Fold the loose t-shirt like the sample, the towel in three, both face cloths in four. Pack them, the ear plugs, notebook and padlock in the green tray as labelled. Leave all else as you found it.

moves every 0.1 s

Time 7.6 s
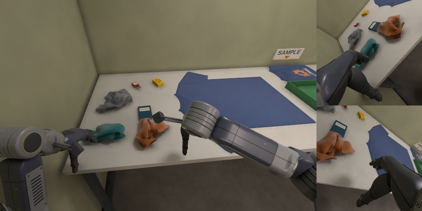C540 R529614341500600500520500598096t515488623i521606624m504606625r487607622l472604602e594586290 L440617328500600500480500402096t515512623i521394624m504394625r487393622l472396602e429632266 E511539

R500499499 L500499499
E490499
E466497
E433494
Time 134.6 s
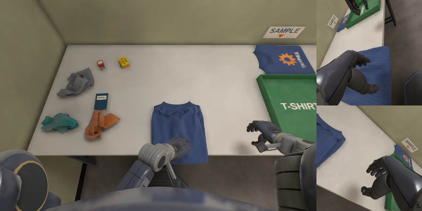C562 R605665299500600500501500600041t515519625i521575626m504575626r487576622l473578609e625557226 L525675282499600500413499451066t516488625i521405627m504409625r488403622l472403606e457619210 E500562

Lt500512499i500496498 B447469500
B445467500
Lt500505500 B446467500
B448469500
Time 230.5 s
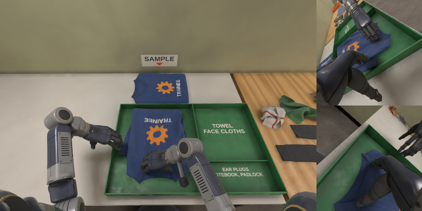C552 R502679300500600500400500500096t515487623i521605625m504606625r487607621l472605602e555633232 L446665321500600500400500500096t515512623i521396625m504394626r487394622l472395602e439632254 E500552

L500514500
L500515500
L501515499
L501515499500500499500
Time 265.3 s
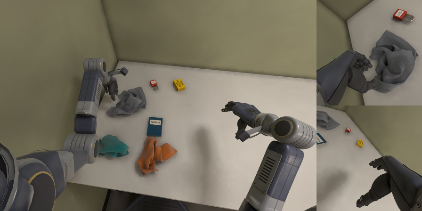C555 R575635324499599513479487597096t515487623i521605625m504606625r487607621l472605602e558633236 L448658378502595470504470405035t515478624i522428625m504428625r488427622l473425609e443620293 E508555

L519497515507509500500
L520500517506509499500
L521500519507509499500
L521499519507509499500
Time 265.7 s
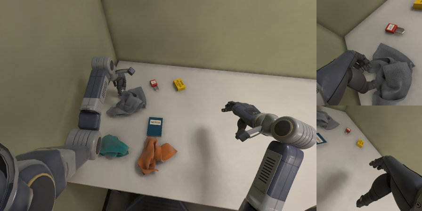C555 R575635324499599513479487597096t515487623i521605625m504606625r487607621l472605602e558633236 L457658386499598479490479403036t515478624i521428625m504428625r488427622l473425609e445618295 E508555

L522500519507509499500
L521500519507509499500
L520501517507509499500
L517501516507509499500
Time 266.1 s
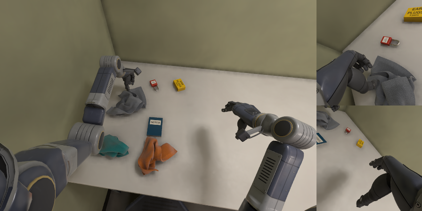C555 R575635324499599513479487597096t515487623i521605625m504606625r487607621l472605602e558633236 L466659395498599489476489404036t515478624i521428625m504428625r488427622l473425609e447615299 E508555

L515503514507509499500
L513507512506507499500
L512513511504505499500
L510521510503505499500
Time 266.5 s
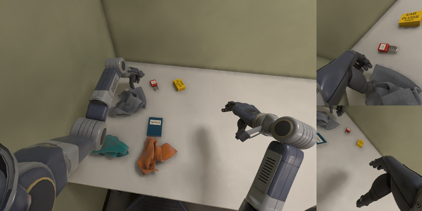C555 R575635324499599513479487597096t515487623i521605625m504606625r487607621l472605602e558633236 L472663401499600496466496406036t515478624i521428625m504427625r488427622l473425609e449613302 E508555

L509525508504505499500
L506522506503504499500
L504516503502503499500
L502508501
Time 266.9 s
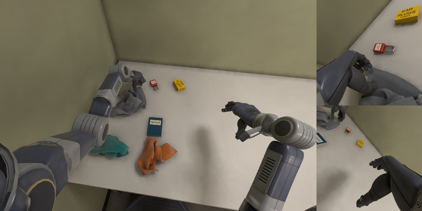C555 R575635324499599513479487597096t515487623i521605625m504606625r487607621l472605602e558633236 L475672404500600499461499408036t515478624i521428625m504427625r488427622l473425609e451611305 E508555

hold
hold
hold
hold
hold
hold
hold
hold
hold
L500499499
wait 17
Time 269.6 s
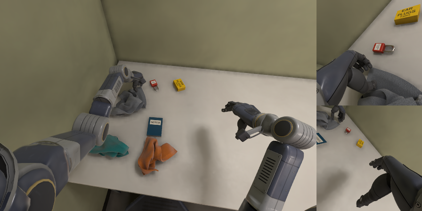C555 R575635324499599513479487597096t515487623i521605625m504606625r487607621l472605602e558633236 L475673404500600500461500408036t515478624i521428625m504427625r488427622l473425609e451610305 E508555

L500501499
L500503499
L500506500
L500507500
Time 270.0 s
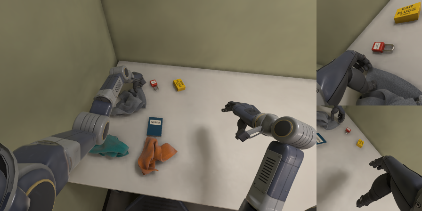C555 R575635324499599513479487597096t515487623i521605625m504606625r487607621l472605602e558633236 L475675404500600500461500408036t515478624i521428625m504427625r488427622l473425609e451610305 E508555

L499508500
L499507500
L500506500
L500504499
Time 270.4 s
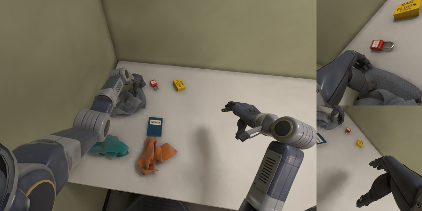C555 R575635324499599513479487597096t515487623i521605625m504606625r487607621l472605602e558633236 L475678405500600500461500408036t515478624i521428625m504427625r488427622l473425609e452608307 E508555

L500501499
L500500499
hold
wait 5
L500501498
